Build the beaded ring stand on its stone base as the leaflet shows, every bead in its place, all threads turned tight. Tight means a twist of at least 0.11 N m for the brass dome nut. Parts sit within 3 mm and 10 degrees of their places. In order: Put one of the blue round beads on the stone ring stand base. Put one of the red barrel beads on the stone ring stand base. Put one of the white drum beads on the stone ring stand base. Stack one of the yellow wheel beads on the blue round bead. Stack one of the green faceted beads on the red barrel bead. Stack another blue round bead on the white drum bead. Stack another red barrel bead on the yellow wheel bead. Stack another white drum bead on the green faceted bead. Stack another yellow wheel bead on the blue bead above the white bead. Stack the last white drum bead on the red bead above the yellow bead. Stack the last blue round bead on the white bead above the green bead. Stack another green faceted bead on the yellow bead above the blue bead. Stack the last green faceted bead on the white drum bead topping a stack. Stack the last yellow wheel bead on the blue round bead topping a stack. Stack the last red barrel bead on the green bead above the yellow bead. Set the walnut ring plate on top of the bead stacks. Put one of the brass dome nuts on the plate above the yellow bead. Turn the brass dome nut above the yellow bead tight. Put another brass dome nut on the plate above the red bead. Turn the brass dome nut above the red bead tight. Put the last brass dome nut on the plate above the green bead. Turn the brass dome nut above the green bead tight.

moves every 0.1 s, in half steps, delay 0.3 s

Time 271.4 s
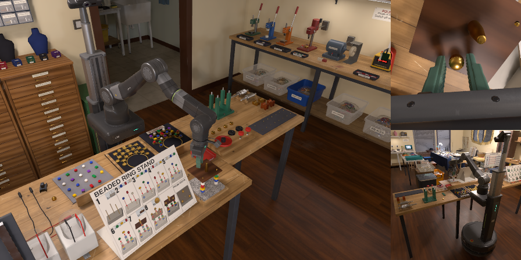C535 R506737519500600500489500401028e450641583

R498498502500384500500
R498500500500384500500
R498500500500386500500
R498498502500386500500
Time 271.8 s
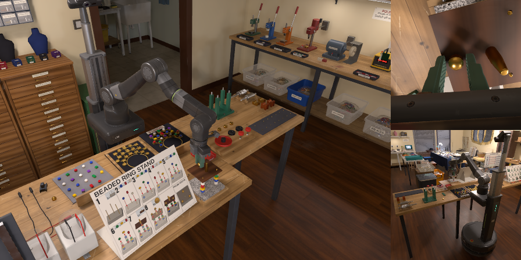C535 R506737520500600500571500430028e450641583

R498498502500384500500
R498498502500384500500
R498498500500392498486
R498498500500434498500
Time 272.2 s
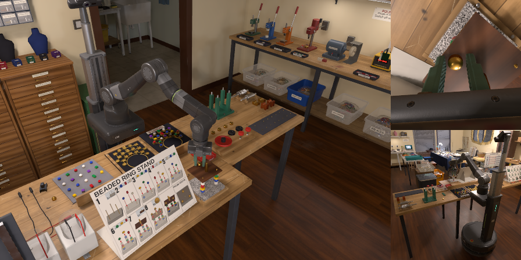C535 R506737519500600500598500522028e450641583

R498498502500478500500
R498498502
hold
hold
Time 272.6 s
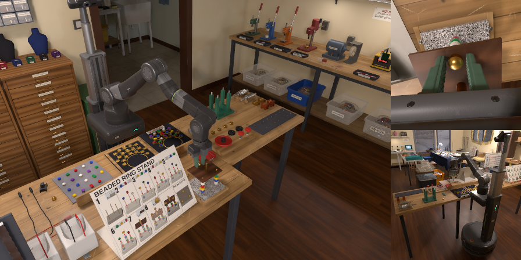C535 R506737519500600500581500559020e450641583

R498498502500508500500
R498498502500550500500
R498498502500594500500
R498498502500612500500
R498498502500614500500
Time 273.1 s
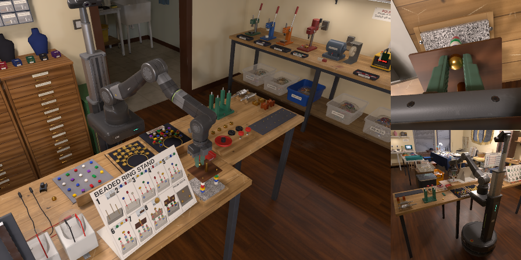C535 R506737519500600500590500545019e450641583

R500498502500614500500
R500498502500616500500
R500498502500616500500
R500498502500616500500
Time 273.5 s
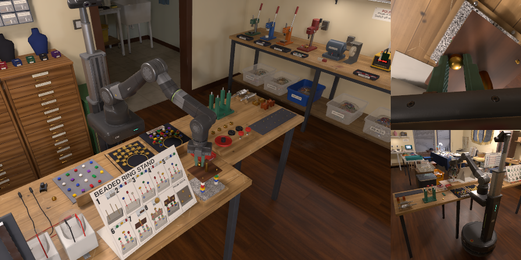C535 R506737519500600500587500450019e450641583

R500498502500614500500
R500498502500614500500
R500498502500616500500
R500496502500616500500
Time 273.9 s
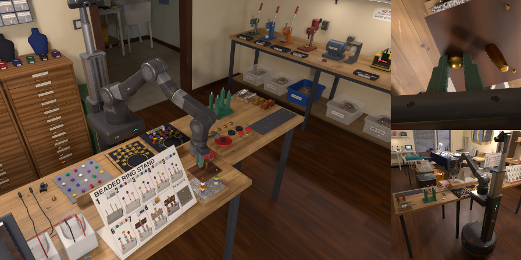C535 R506737519500600500527500404019e450641583

R500496502500614498500
R500496502500614498500
R500496502500616500500
R500496502500616500500
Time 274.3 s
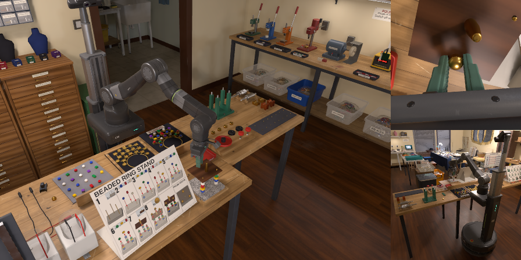C535 R506737519500600500442500419019e450641583

R500496502500616498500
R500496500500616498500
R498496500500614500500
R498496502500614500500
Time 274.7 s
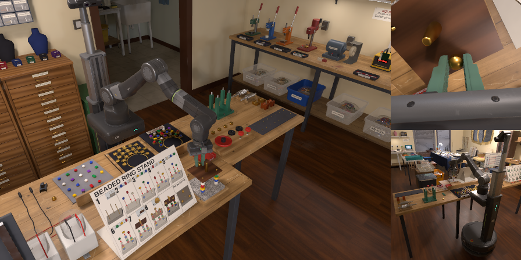C535 R506737519500600500400500495019e450641583

R498496502500616500500
R500496502500616500500
R498496502500614500500
R498496502500614500500
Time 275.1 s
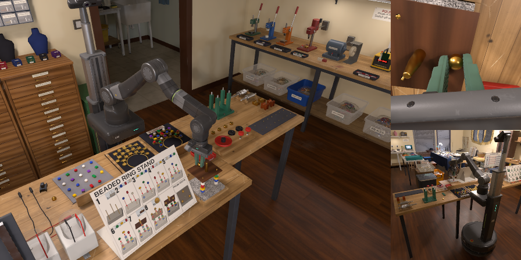C535 R506737519500600500442500581019e450641583

R498496502500616500500
R498496502498608500510
R498496502498568500508
R498496502500526500500
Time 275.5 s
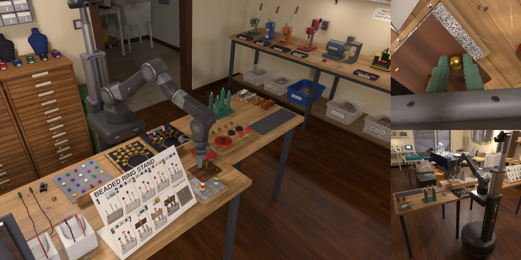C535 R506737519500600500525500597019e450641583

hold
hold
hold
hold
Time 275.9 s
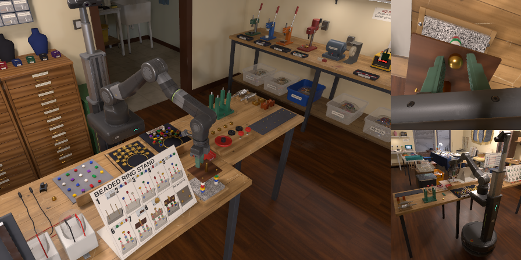C535 R506737520500600500545500589029e450641584

hold
R498498502500454500500
R498498502500408500500
R498498500500394498500
R498498500500392498500
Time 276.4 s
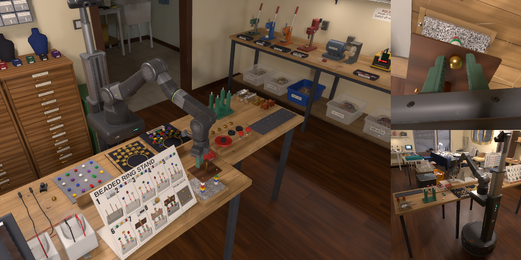C535 R506737519500600500531500595027e450641583

R498500502500392500500
R498500502500394500500
R498498500500394500500
R498498500500392500500
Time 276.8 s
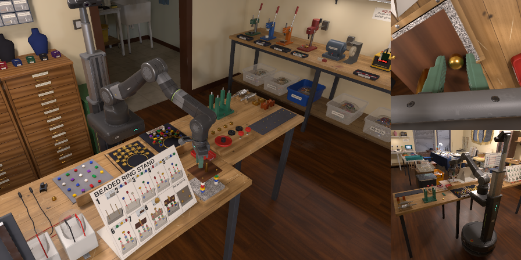C535 R506737520500600500443500582027e449641583

R498498502500392500500
R498498502500392500500
R498498502498392500500
R500498502498394500500
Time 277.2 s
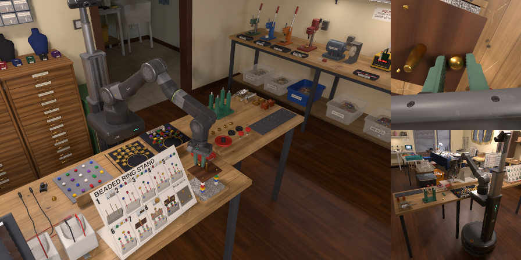C535 R506737519500600500403500523027e450641583

R500498502500394500500
R498498500500392500500
R496498500500392500500
R498498502500394500500
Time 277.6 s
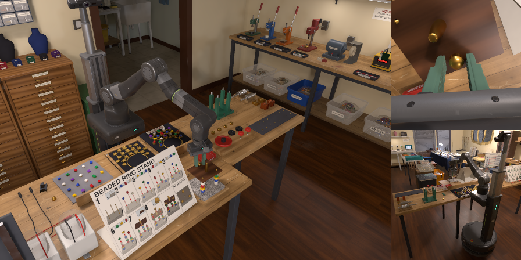C535 R506737520500600500423500436027e450641584

R498498502500394500500
R498498502500392500500
R498498500500392500500
R498498500498394500500
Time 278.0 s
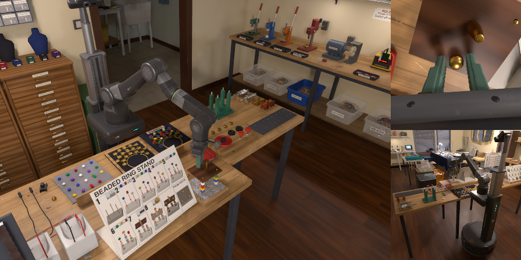C535 R506737520500600500485500401027e449641583

R498498500498394500500
R498498502500392500500
R498500502500392500500
R498498502500392500500
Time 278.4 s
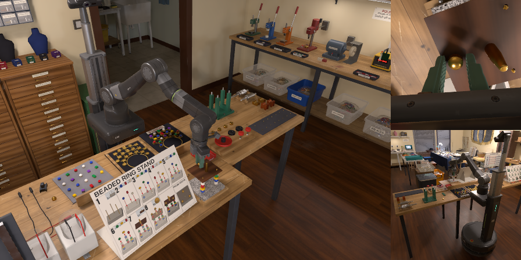C535 R506737519500600500571500429027e449641583

R498498502500392500500
R498498500500394500500
R498498500500394500500
R498498502500400498486
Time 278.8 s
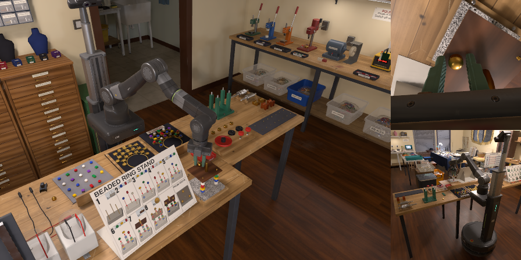C535 R506737519500600500600500505027e450641583

R500498502500438498500
hold
hold
R498498500498500500500
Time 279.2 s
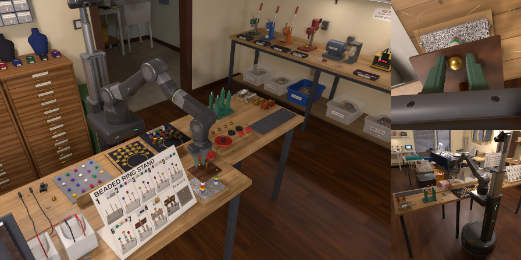C535 R506737519500600500581500558027e450641583

R498498502
R498498502500508500500
R498498502500550500500
R498498502500594500500
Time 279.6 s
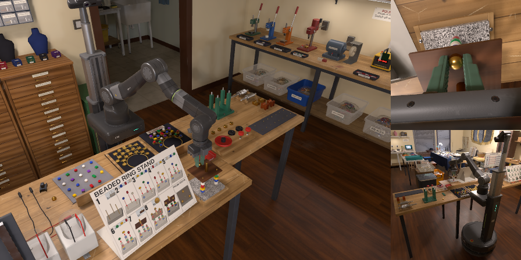C535 R506737519500600500581500559019e450641584

R498498502500612500500
R498498502500614500500
R500498502500614500500
R500498502500616498500
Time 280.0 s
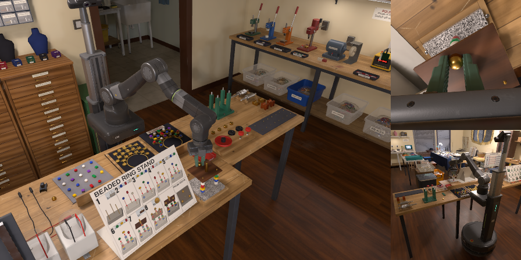C535 R506737519500600500600500503019e450641583

R500498502500616498500
R498498502500614500500
R498498502500614500500
R500498502500616500500
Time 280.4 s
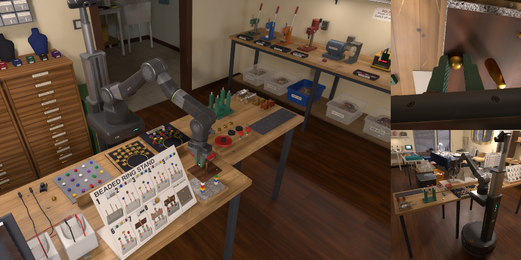C535 R506737519500600500566500424019e449641583

R500498502500616498500
R500498502500614498500
R500498502500614498500
R500498502500616500500
